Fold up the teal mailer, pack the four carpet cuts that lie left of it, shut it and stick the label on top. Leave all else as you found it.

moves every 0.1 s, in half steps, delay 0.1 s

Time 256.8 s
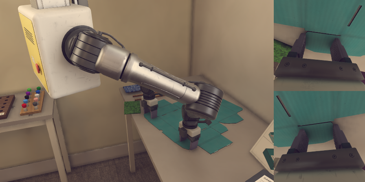C527 R550694486497600504551505414062e547599419 L508694556502600496552495415063e445605590

R488490511504504502500 L508490494496506498500
R481496511504506502500 L510494500496508498500
R477500512504508502500e501500504 L512498503496510498500e510492500
R477496512503508500500 L511496502496510498500
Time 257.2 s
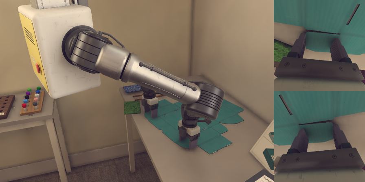C527 R549693486497600505549506413063e547598418 L509693557502600495549495413063e445604590

R484484512503506500500 L510482497
R489470513504502502507 L507470490496502498507
R492464516 L509464481
R490462520 L511464477
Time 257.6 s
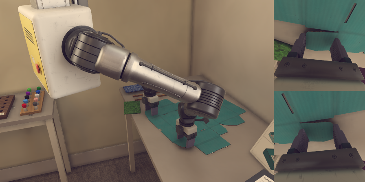C527 R546690487498600505545505411062e548597418 L510690559502600495546494411063e446601592

R486466525 L513466473
R485470528 L513472471
R486478525 L512478472
R490488520 L510488476
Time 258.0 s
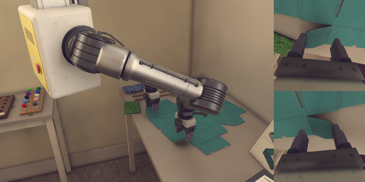C527 R545683490498600504545505411062e549594418 L512683556502600495546495411063e447598593

R497512502 L501512494
R506530488 L493532510
R507538483 L490540514
R505534487505500504504 L493534510495502496490
